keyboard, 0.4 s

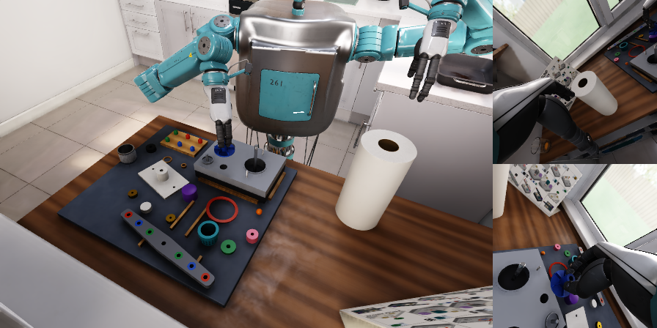R -47 463 585, 0 100 -1, 8 -1 -100, 11, tips 15 32 124, 25 57 126, 7 58 125. L 410 319 635, 0 100 0, 31 0 95, 96, tips 15 12 123, 21 -106 124, 4 -106 125. Base. Camera 650, 2 68 73, 100 -2 0

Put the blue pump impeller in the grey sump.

R> d72 r17 w24 q1 x11
